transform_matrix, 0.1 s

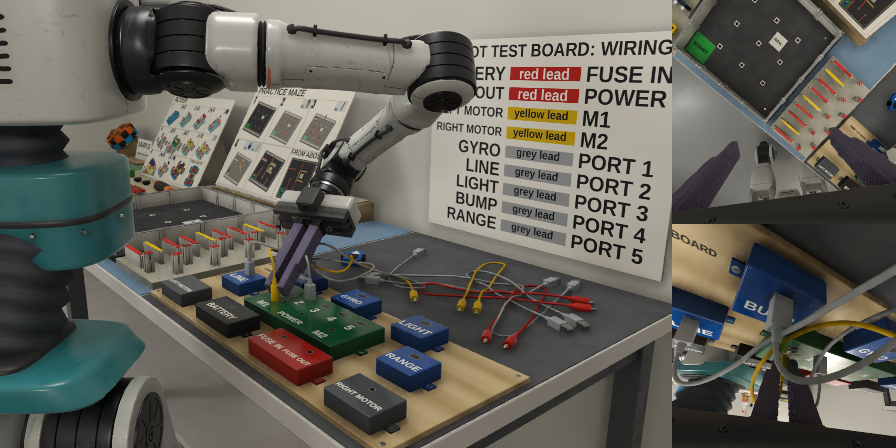R 148 -324 51, -72 35 -59, -44 -90 0, 10. L 438 -42 330, 0 0 -100, 0 -100 0, 128. Base. Camera -709 -447 364, 97 4 -25, 4 -100 0
right matrix: 0.532 -0.441 -0.723 0.148 -0.264 -0.898 0.354 -0.324 -0.805 0.002 -0.594 0.051; gripper: 0.010
left matrix: 1.000 0.002 0.001 0.438 0.002 -1.000 -0.002 -0.042 0.001 0.002 -1.000 0.330; gripper: 0.128
base: 0.000 0.000 0.000

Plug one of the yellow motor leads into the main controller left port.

right matrix: 0.552 -0.446 -0.704 0.149 -0.277 -0.895 0.350 -0.324 -0.786 0.002 -0.618 0.046; gripper: 0.000
left matrix: 1.000 0.002 0.000 0.439 0.002 -1.000 -0.001 -0.043 0.000 0.001 -1.000 0.330
